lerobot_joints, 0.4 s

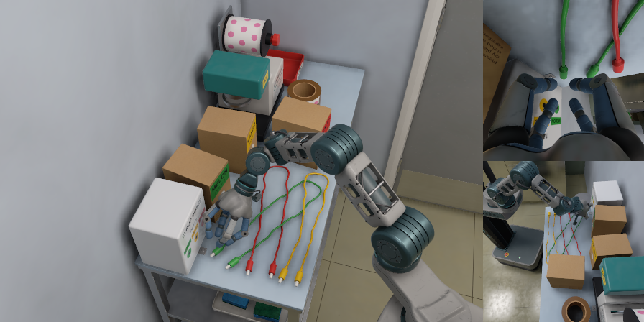R joints 28 -17 47 87 -51 33 -101, 668 71 847, 12 65 -75, -60 65 47, 38, tips 0 -29 158, 28 0 157, 0 29 157, -29 0 157. Torso joints 535. Camera 108 650 2089, 41 -52 -75, -82 -57 -5
{"j1.pos": 27.7, "j2.pos": -17.2, "j3.pos": 47.2, "j4.pos": 87.2, "j5.pos": -51.4, "j6.pos": 32.6, "j7.pos": -101.0, "grip.pos": 24, "thumb_x.pos": 0.0, "thumb_y.pos": -28.8, "thumb_z.pos": 157.6, "index_x.pos": 28.5, "index_y.pos": 0.0, "index_z.pos": 157.3, "middle_x.pos": 0.0, "middle_y.pos": 28.6, "middle_z.pos": 157.3, "ring_x.pos": -28.6, "ring_y.pos": 0.0, "ring_z.pos": 157.3, "t1.pos": 535.1}

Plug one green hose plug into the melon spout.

{"j1.pos": 28.1, "j2.pos": -15.6, "j3.pos": 55.8, "j4.pos": 84.6, "j5.pos": -56.3, "j6.pos": 26.7, "j7.pos": -104.6, "grip.pos": 24, "thumb_x.pos": 0.0, "thumb_y.pos": -28.0, "thumb_z.pos": 157.3, "index_x.pos": 28.3, "index_y.pos": 0.0, "index_z.pos": 157.4, "middle_x.pos": 0.0, "middle_y.pos": 29.0, "middle_z.pos": 157.4, "ring_x.pos": -29.0, "ring_y.pos": 0.0, "ring_z.pos": 157.4, "t1.pos": 535.1}
